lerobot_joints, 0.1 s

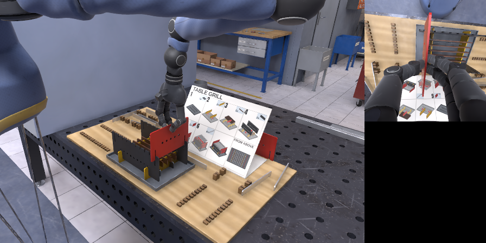R joints 95 76 -115 133 -70 -12 74, 479 -412 243, 2 7 -100, 33 94 8, 0, tips 0 -11 176, 15 10 177, -15 9 178. Torso joints 891. Base. Camera -388 -810 725, 83 34 -44, 38 -92 2
{"j1.pos": 95.4, "j2.pos": 76.2, "j3.pos": -115.2, "j4.pos": 133.3, "j5.pos": -70.2, "j6.pos": -11.5, "j7.pos": 73.8, "grip.pos": 0, "thumb_x.pos": 0.0, "thumb_y.pos": -10.7, "thumb_z.pos": 176.0, "index_x.pos": 15.2, "index_y.pos": 9.6, "index_z.pos": 177.5, "middle_x.pos": -15.2, "middle_y.pos": 8.9, "middle_z.pos": 177.8, "t1.pos": 891.3, "forward.pos": 0.0, "left.pos": 0.0, "turn_left.pos": 0.0}

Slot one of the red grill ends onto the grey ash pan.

{"j1.pos": 92.6, "j2.pos": 75.6, "j3.pos": -115.7, "j4.pos": 132.0, "j5.pos": -67.6, "j6.pos": -13.7, "j7.pos": 72.3, "grip.pos": 0, "thumb_x.pos": 0.0, "thumb_y.pos": 17.4, "thumb_z.pos": 159.6, "index_x.pos": 15.2, "index_y.pos": -12.2, "index_z.pos": 166.6, "middle_x.pos": -15.2, "middle_y.pos": -14.6, "middle_z.pos": 165.9, "t1.pos": 891.5, "forward.pos": 0.0, "left.pos": 0.0, "turn_left.pos": 0.0}
